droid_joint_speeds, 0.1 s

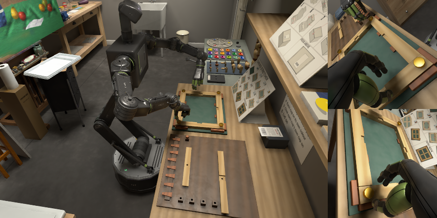R joints 84 70 -110 126 68 -34 7, 368 -189 83, 0 0 -100, 57 82 0, 36, tips 15 21 124, 24 72 125, 7 72 125, -10 40 66, -22 39 59. L joints 60 51 -68 95 103 -70 -64, 436 176 89, 0 1 -100, 14 99 1, 36, tips 16 -21 124, 24 -72 125, 6 -73 126, -10 -40 66, -21 -39 60. Torso joints 442. Base. Camera 470 -1186 926, -16 77 -61, 98 18 -3

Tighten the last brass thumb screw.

[-0.71, -0.08, 0.73, 0.21, -1.18, -0.65, 1.76, 0.63, 0.000, 0.000, 0.000, 0.000, 0.000, 0.000, 0.000, 0.000, 0.000, 0.000, 0.000, 0.000, 0.000, 0.000, 0.000, -0.04, 0.16, -0.05, 0.28, -0.61, 0.69, 1.47, 0.63, 0.000, 0.000, 0.000, 0.000, 0.000, 0.000, 0.000, 0.000, 0.000, 0.000, 0.000, 0.000, 0.000, 0.000, 0.000, 0.004, 0.000, 0.000, 0.00]
